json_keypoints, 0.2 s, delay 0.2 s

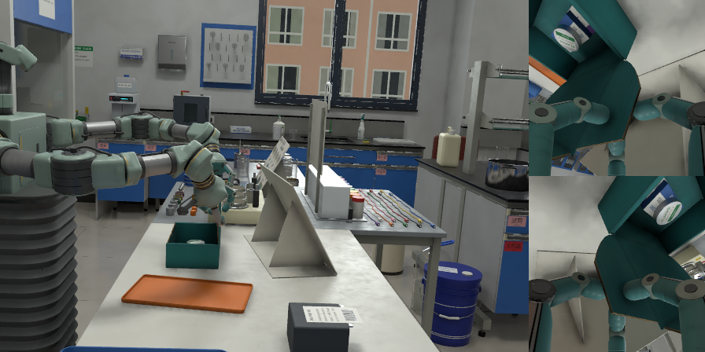R 671 -136 1020, 28 61 -74, -19 79 59, 19, tips 0 -19 132, 15 8 133, -14 9 133. L 666 151 1018, 28 -61 -74, 18 79 -58, 25, tips 0 27 133, 15 -9 133, -15 -9 133. Base. Camera 704 -1581 1389, 6 98 -17, 100 -5 5
{"right": {"points": [636.6, -209.3, 1108.1, 674.3, -150.8, 1008.5, 666.9, -120.3, 1031.1], "thumb": [0.0, -18.7, 132.3], "index": [14.5, 8.0, 132.8], "middle": [-14.5, 8.5, 132.5]}, "left": {"points": [633.0, 223.9, 1107.3, 670.3, 168.6, 1005.1, 662.3, 133.1, 1031.2], "thumb": [0.0, 26.5, 132.6], "index": [15.1, -8.6, 132.6], "middle": [-14.7, -8.8, 132.5]}, "base": [0.0, 0.0, 0.000]}

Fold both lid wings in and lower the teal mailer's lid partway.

{"right": {"points": [635.4, -208.8, 1107.8, 672.2, -146.6, 1010.9, 666.6, -123.5, 1028.0], "thumb": [0.0, -12.5, 132.9], "index": [13.5, 7.6, 132.1], "middle": [-6.9, 4.4, 132.8]}, "left": {"points": [632.2, 223.2, 1107.1, 668.6, 164.1, 1007.7, 662.3, 136.1, 1028.2], "thumb": [0.0, 27.2, 132.6], "index": [7.7, -4.2, 132.7], "middle": [-7.3, -4.9, 132.8]}, "base": [-0.2, 0.0, 0.000]}
